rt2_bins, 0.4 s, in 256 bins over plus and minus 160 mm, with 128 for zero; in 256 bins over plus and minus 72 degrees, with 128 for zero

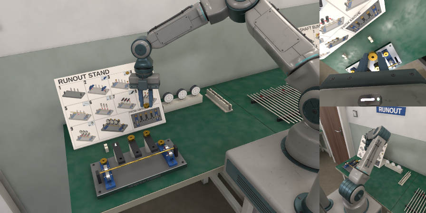R 513 349 172, -9 5 -100, -48 -88 -1, 24. Base. Camera -246 560 668, 79 -28 -55, -37 -93 -6

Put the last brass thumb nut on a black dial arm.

0 85 195 121 128 128 194 253 128 128 128
